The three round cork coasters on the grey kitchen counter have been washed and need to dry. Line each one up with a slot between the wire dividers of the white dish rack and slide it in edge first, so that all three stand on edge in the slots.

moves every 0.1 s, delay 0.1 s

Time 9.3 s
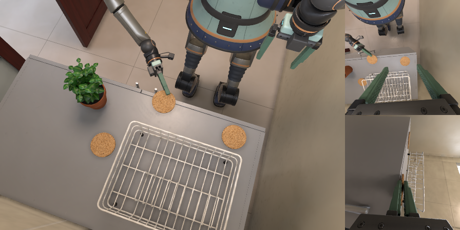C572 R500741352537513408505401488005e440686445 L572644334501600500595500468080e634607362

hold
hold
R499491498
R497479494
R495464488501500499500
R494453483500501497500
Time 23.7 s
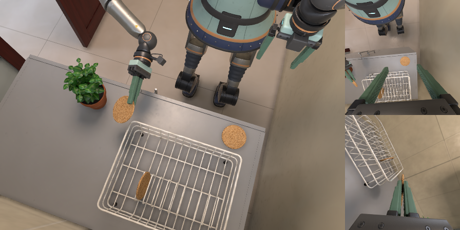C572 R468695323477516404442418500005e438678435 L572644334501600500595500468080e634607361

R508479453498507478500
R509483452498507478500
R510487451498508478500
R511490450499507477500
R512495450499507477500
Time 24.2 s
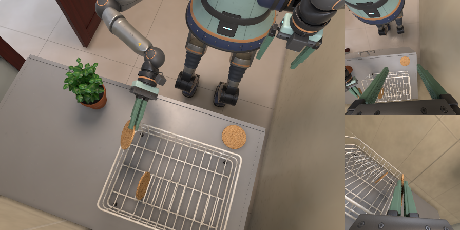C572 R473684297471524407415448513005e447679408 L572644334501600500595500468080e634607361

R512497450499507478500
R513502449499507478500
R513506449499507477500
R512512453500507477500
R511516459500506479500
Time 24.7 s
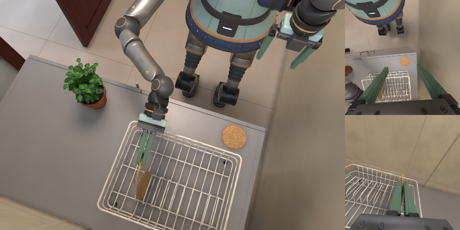C572 R480683269472535411404488525005e467678386 L572644334501600500595500468080e634607361

R507517474499504485500
R503514487499503491500
R499509495
R499504498500501499500
R499502500
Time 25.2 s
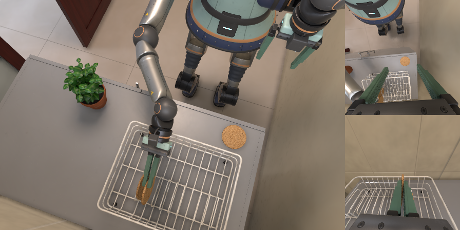C572 R483689256475541412406512532005e481677377 L572644334501600500595500468080e634607361

hold
hold
hold
R500507499500499500500
R501516499
R502524499
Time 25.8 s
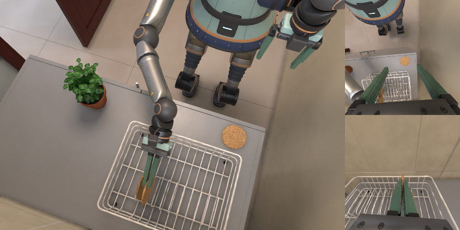C572 R483691256476541412406512532005e482677377 L572644334501600500595500468080e634607361

R503529499
R502532500
R501532500
R501527500
R501520500
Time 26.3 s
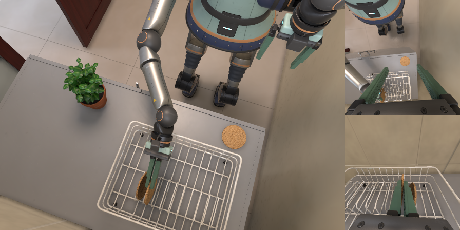C572 R484706256476541412406512531005e484684378 L572644334501600501595500468080e634607361

R501514500
R501509500500500500511
hold
hold
hold
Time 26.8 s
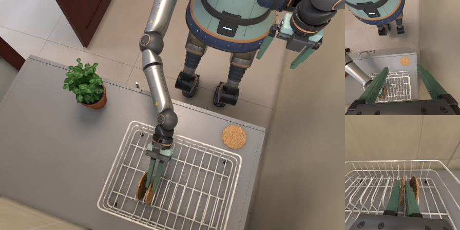C572 R485713256476541412406512531016e485687378 L572644334501600500595500468080e634607361

hold
hold
R499491500
R500482501501499500540
R509478506502497500540
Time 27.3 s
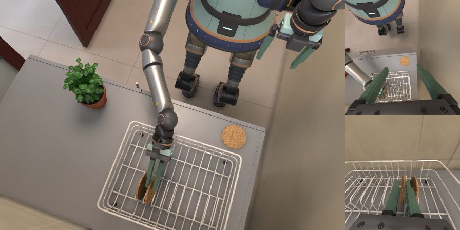C572 R484712256476541412406512531016e485686378 L572644334501600501595500468080e634607361

R520478512503495501540
R532481518504493501540
R542484523505493501534
R547488525505493501500
R547491526504493501500
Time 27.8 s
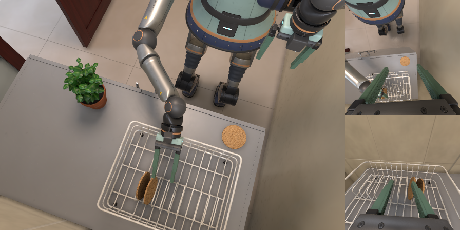C572 R498701263484546413403509523054e479684380 L572644334501600501595500468080e634607361

R548493527504494501500
R548495528504494501500
R548497527504494501500
R547500527504494501500
R549503528504494501500
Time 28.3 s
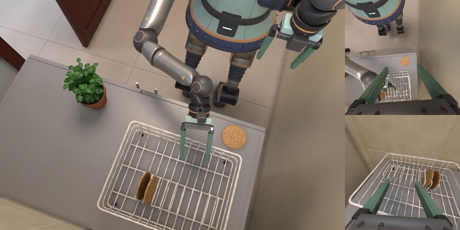C572 R523698278493552415401505512070e481685379 L572644334501600501595500468080e634607361

R548507528504494501500
R548511526504494501500
R548515525504493501500
R546521521504493501500
R543529517504493501500
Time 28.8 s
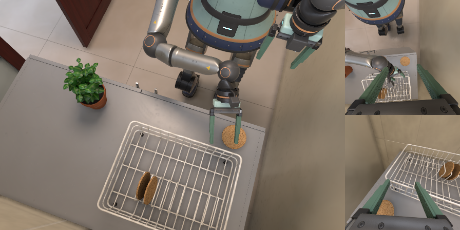C572 R549703293501558419400503501070e490687377 L572644334501600501595500468080e634607361

R538537509504493501500
R531542501504492501500
R523547492504492502500
R515547485504493501500
R508535485503495500500
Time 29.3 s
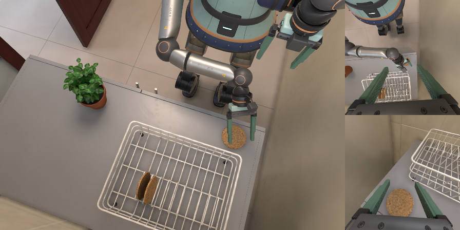C572 R568723296510564424401500487070e501693377 L572644334501600500595500468080e634607361

R503523489502497500500
R500511493501498500500
R500505497
hold
hold
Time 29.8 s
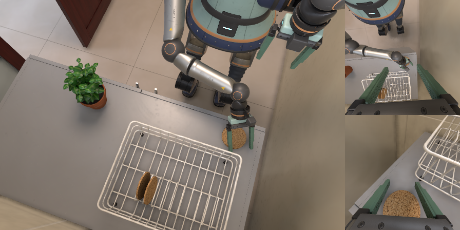C572 R570734290514567427402500482070e505695377 L572644334501600500595500468080e634607361

hold
R499506500
R499513499
R499516499
R500514501
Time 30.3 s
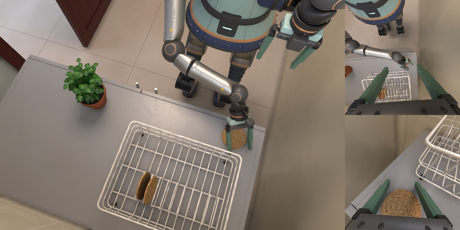C572 R570738290514567427402501482070e505696378 L572644334501600501595500468080e634607361

R498508505
R497503511
R498502518500497500500
R500502525501493500500
R501502530501491500500
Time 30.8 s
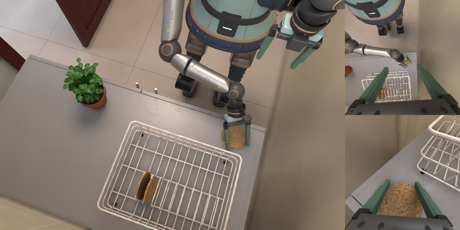C572 R569741296516566427402500478071e502699380 L572644334500600501595500468080e634607361

R501502532502490501500
R501502528502492500500
R500501520501494500476
R500495511
R500489503499498502500
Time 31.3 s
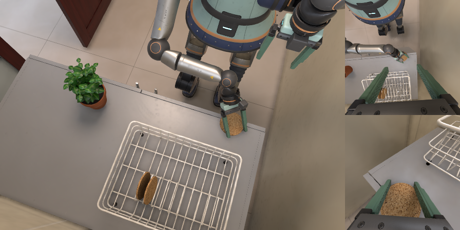C572 R569741309526567431406500465060e491701383 L572644334500600501595500468080e634607361

R499484501495495506500
R497483504490490511500e492492498
R495482509485486516500
R493484515482484520500
R491487521481482522500
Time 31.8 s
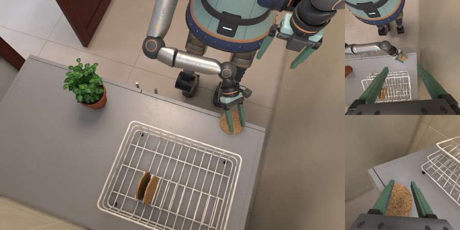C572 R568732312525560424416475452047e487697382 L572644334501600501595500468080e634607361

R491492525480481522500
R492497526479481522500
R493501527479481523500
R495504526480481523500
R497507525480481523500
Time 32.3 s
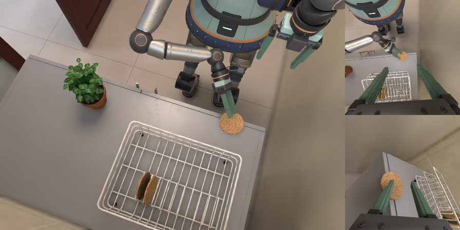C572 R563730326533541415456427448047e475692385 L572644334500600501595500468080e634607361

R499510522480482523500
R502512519481483522500
R504513513484485519500e498500501
R505512506487488516500e501500499
R505509501491492511500
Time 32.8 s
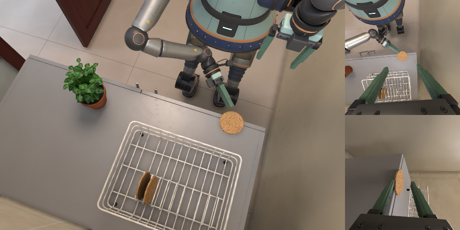C572 R564736336547527416503404471047e471690387 L572644334501600501595500468080e634607361

R505505498495495506500
hold
R501501499499499501500
hold
hold
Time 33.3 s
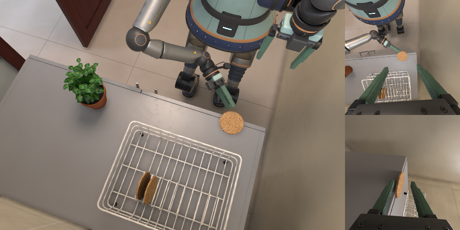C572 R565738336550525417513403479047e473690386 L572644334501600500595500468080e634607361

hold
R502503496
R505506493
R507506490
R507505488
R507504488
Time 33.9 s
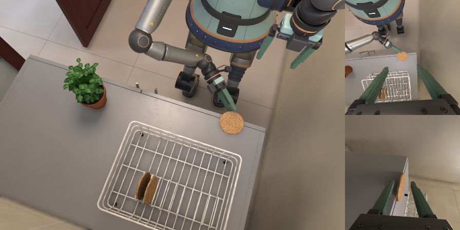C572 R567740332550525417513403479047e475691385 L572644334501600500595500468080e634607361

R506502490501500500470
R503498494
R501495498
R500494501
R500493500
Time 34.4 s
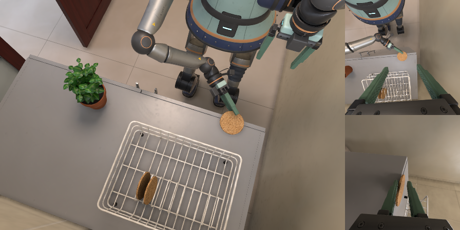C572 R569740329550526417513403478021e477690383 L572644334501600500595500468080e634607361

hold
R500498500
hold
R500500500499500500484
hold
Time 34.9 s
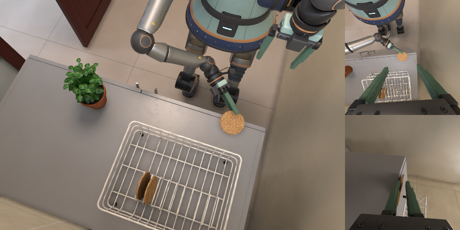C572 R569738329550526417513403478016e477689383 L572644334501600500595500468080e634607361

hold
hold
hold
hold
R498491496501501499500
R496481491501502497500
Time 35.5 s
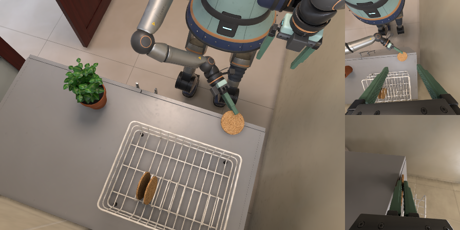C572 R569738329550525417513403479005e477690383 L572644334501600501595500468080e634607361

R491468483502505492500
R487457477502509487500
R484451476503511484500
R482450479503511484500
R478449480503512483500
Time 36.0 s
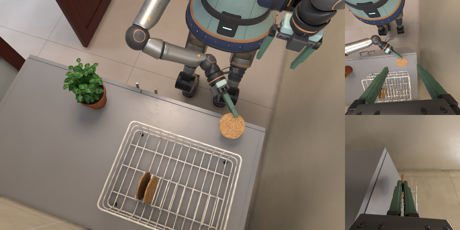C572 R564720320544521413494404474005e473682383 L572644334501600501595500468080e634607361

R476451482503513481500
R473453481503514480500
R470457479503515480500
R466460477504515479500
R462464474504516478500
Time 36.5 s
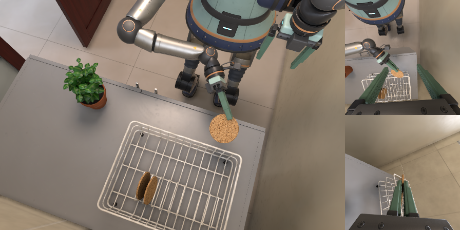C572 R551694309527514405455415475005e467676385 L572644334501600501595500468080e634607361

R460470470504516478500
R459476468504516478500
R458484466504515478500
R457489464505515478500
R458496463505515479500
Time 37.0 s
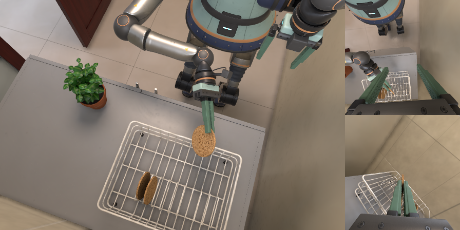C572 R529679293504516401419443488005e465674386 L572644334501600500595500468080e634607361

R459500462504514480500
R459506461504514480500
R460509461504513481500
R463513461504513482500
R464517461504513481500
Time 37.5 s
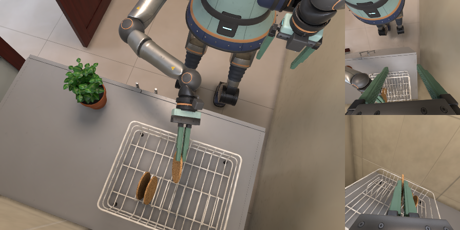C572 R507679272486526404403479508005e470675383 L572644334501600500595500468080e634607361

R468520464504513481500
R474521470504512483500
R484516481503509488500
R493510491502506492500
R498504497
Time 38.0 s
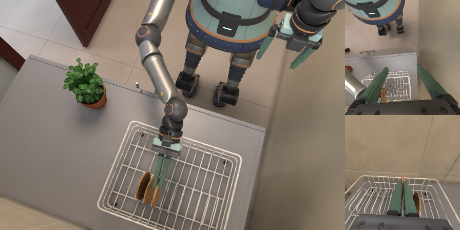C572 R491689254476539411405509530005e485674375 L572644334501600500595500468080e634607361

R500502499500501499500
hold
hold
hold
R501507500
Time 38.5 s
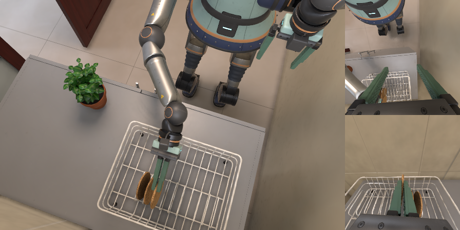C572 R490690254475541412406512532005e487674375 L572644334501600500595500468080e634607361

R502515500
R502524499
R502529499
R502532500
R502531500
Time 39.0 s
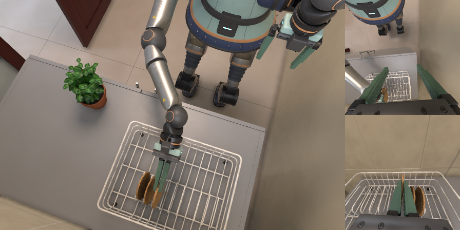C572 R491699253475541412406512532005e488678375 L572644334501600501595500468080e634607361

R502526500
R502521500
R500514500
R500510500500500500511
hold
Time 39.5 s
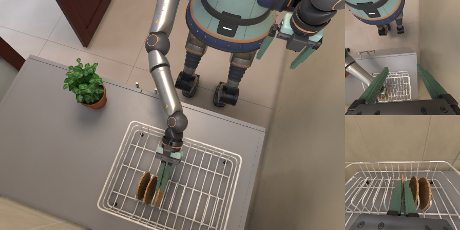C572 R492712253475541412406512532005e491684375 L572644334501600500595500468080e634607361

hold
hold
hold
hold
R500499500
hold
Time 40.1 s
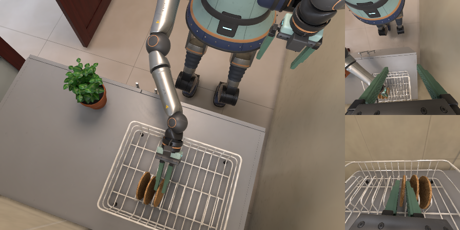C572 R492713253475541412406512532016e492684375 L572644334501600500595500468080e634607361

hold
hold
R499492500
R498483500500500500540
R498473501500500500540
R499466502500500500540
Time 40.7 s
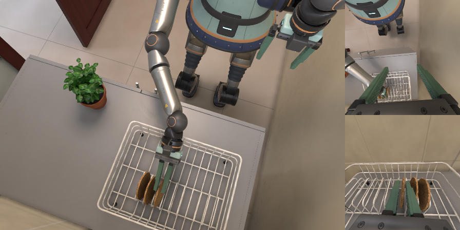C572 R492709253475540412406512532019e490683375 L572644334501600501595500468080e634607361

R502460510500500500540
R506461520500500500540
R509464529500500500535
R511471533
R509479527
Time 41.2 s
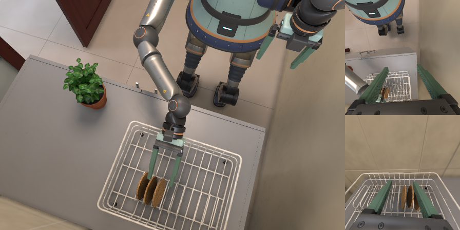C572 R494690261475540412406512532063e480677378 L572644334501600501595500468080e634607361

R506487518
R503493509
hold
hold
hold
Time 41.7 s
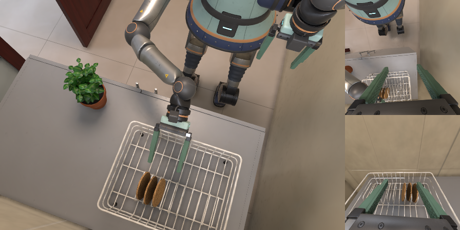C572 R497683270475541412406512532080e474677381 L572644334501600501595500468080e634607361

hold
hold
hold
hold
hold
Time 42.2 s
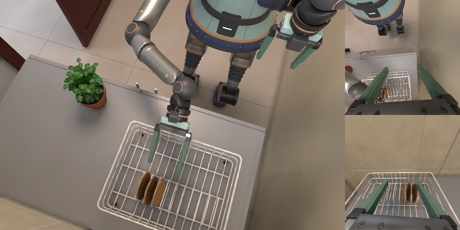C572 R497683270475541412406512532080e474677381 L572644334501600500595500468080e634607361

hold
hold
hold
hold
hold
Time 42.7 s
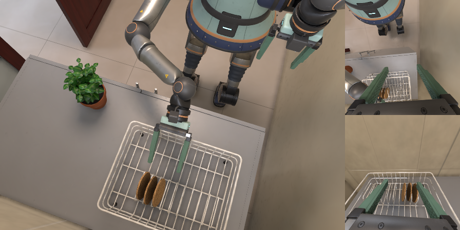C572 R497683270475541412406512532080e474677381 L572644334501600500595500468080e634607361

done
